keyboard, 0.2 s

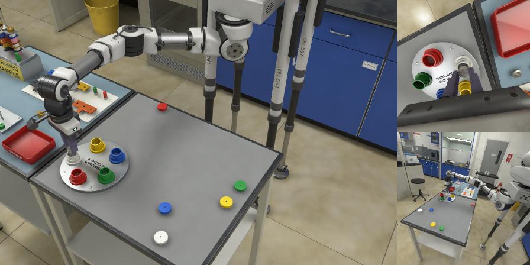R -397 900 893, -1 100 0, -74 0 68, 24. Base. Camera 972, 0 69 73, 100 0 0

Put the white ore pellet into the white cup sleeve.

> a1 x2
